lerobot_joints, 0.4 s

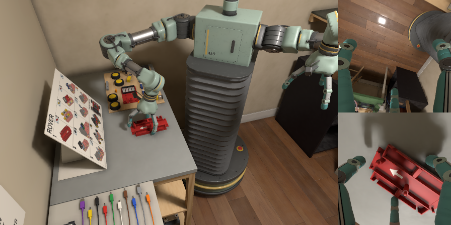R joints 86 48 -105 122 -149 103 96, 448 -259 26, 20 -20 -96, -63 73 -28, 119, tips 0 -67 147, 60 35 146, -57 33 147. L joints 133 72 -101 120 -117 140 -93, 332 370 313, 0 0 -100, 0 -100 0, 142, tips 0 82 147, 71 -41 147, -71 -41 147. Torso joints 329. Base. Camera 1140 186 825, -68 -30 -67, -39 92 -2
{"right_j1.pos": 85.6, "right_j2.pos": 47.6, "right_j3.pos": -104.8, "right_j4.pos": 122.1, "right_j5.pos": -148.5, "right_j6.pos": 102.9, "right_j7.pos": 95.6, "right_grip.pos": 84, "right_thumb_x.pos": 0.0, "right_thumb_y.pos": -66.8, "right_thumb_z.pos": 146.9, "right_index_x.pos": 60.4, "right_index_y.pos": 35.1, "right_index_z.pos": 146.3, "right_middle_x.pos": -57.1, "right_middle_y.pos": 33.0, "right_middle_z.pos": 146.7, "left_j1.pos": 133.2, "left_j2.pos": 71.8, "left_j3.pos": -100.8, "left_j4.pos": 120.1, "left_j5.pos": -116.8, "left_j6.pos": 140.4, "left_j7.pos": -92.6, "left_grip.pos": 100, "left_thumb_x.pos": 0.0, "left_thumb_y.pos": 82.0, "left_thumb_z.pos": 146.6, "left_index_x.pos": 71.1, "left_index_y.pos": -41.1, "left_index_z.pos": 146.5, "left_middle_x.pos": -71.1, "left_middle_y.pos": -41.0, "left_middle_z.pos": 146.5, "t1.pos": 329.3, "forward.pos": 0.0, "left.pos": 0.0, "turn_left.pos": 0.0}

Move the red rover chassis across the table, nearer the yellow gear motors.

{"right_j1.pos": 87.7, "right_j2.pos": 48.2, "right_j3.pos": -104.2, "right_j4.pos": 123.4, "right_j5.pos": -147.3, "right_j6.pos": 104.4, "right_j7.pos": 94.8, "right_grip.pos": 83, "right_thumb_x.pos": 0.0, "right_thumb_y.pos": -67.3, "right_thumb_z.pos": 146.9, "right_index_x.pos": 58.3, "right_index_y.pos": 33.1, "right_index_z.pos": 146.2, "right_middle_x.pos": -57.3, "right_middle_y.pos": 32.9, "right_middle_z.pos": 146.6, "left_j1.pos": 133.2, "left_j2.pos": 71.8, "left_j3.pos": -100.8, "left_j4.pos": 120.1, "left_j5.pos": -116.8, "left_j6.pos": 140.4, "left_j7.pos": -92.6, "left_grip.pos": 100, "left_thumb_x.pos": 0.0, "left_thumb_y.pos": 82.0, "left_thumb_z.pos": 146.6, "left_index_x.pos": 71.1, "left_index_y.pos": -41.1, "left_index_z.pos": 146.5, "left_middle_x.pos": -71.1, "left_middle_y.pos": -41.1, "left_middle_z.pos": 146.5, "t1.pos": 329.3, "forward.pos": -0.1, "left.pos": -0.2, "turn_left.pos": 0.0}
